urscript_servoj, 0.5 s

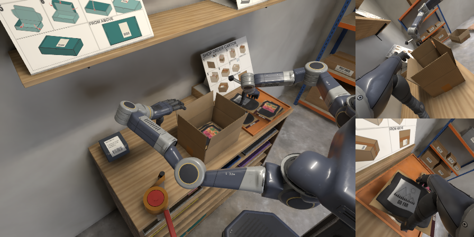R joints 31 90 -101 75 62 -100 124, 565 -269 129, 0 2 -100, 18 -98 -2, 96, tips 16 -19 120, 22 113 121, 4 111 123, -12 112 119, -28 102 103. L joints 36 86 -52 28 115 -108 -86, 587 271 283, 0 -37 -93, 0 93 -37, 96, tips 15 36 106, 21 -129 107, 4 -130 108, -12 -131 104, -31 -125 83. Torso joints 592. Base. Camera 74 648 932, 55 -45 -70, -63 -78 0
servoj([0.5490, 1.5637, -1.7543, 1.3168, 1.0836, -1.7403, 2.1603]) # right
rq_move(0) # right
set_thumb([0.016, -0.019, 0.120]) # right
set_index([0.022, 0.113, 0.121]) # right
set_middle([0.004, 0.111, 0.123]) # right
set_ring([-0.012, 0.112, 0.119]) # right
set_little([-0.028, 0.102, 0.103]) # right
servoj([0.6274, 1.4984, -0.9124, 0.4802, 2.0070, -1.8893, -1.5043]) # left
rq_move(0) # left
set_thumb([0.015, 0.036, 0.106]) # left
set_index([0.021, -0.129, 0.107]) # left
set_middle([0.004, -0.130, 0.108]) # left
set_ring([-0.012, -0.131, 0.104]) # left
set_little([-0.031, -0.125, 0.083]) # left
set_torso([0.592])
set_base([0.000, 0.000, 0.0000])

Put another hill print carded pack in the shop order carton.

servoj([0.7281, 1.7632, -1.5706, 1.5382, 1.1871, -1.5261, 1.5936]) # right
set_thumb([0.014, -0.008, 0.123]) # right
set_index([0.021, 0.095, 0.127]) # right
set_middle([0.005, 0.103, 0.124]) # right
set_ring([-0.012, 0.111, 0.119]) # right
servoj([0.6263, 1.4951, -0.9138, 0.4780, 2.0055, -1.8876, -1.5089]) # left
set_middle([0.004, -0.131, 0.108]) # left
set_ring([-0.013, -0.132, 0.105]) # left
set_torso([0.594])
